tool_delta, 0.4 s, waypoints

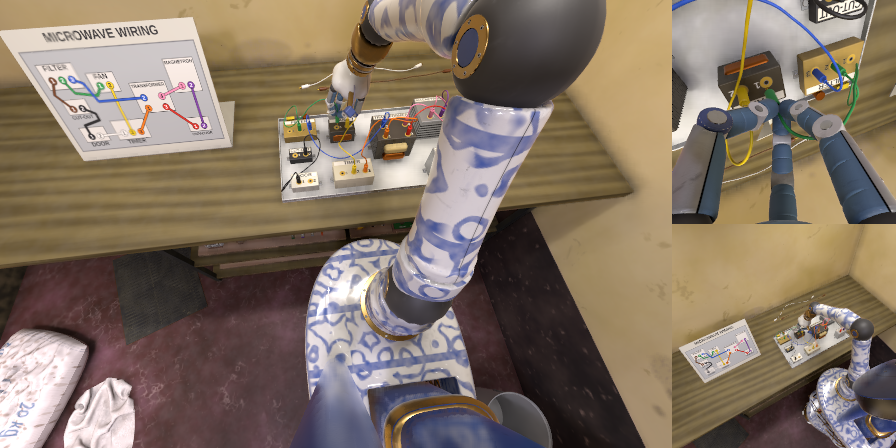R 1 494 550, -31 93 19, -77 -37 52, 1, tips 0 -15 146, 6 0 149, -5 0 149. Base. Head -7 66. Camera 1455, 0 91 41, 100 0 0

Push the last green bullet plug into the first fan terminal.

R502498503499501500502t500505498i487495493m513495493 B500500500
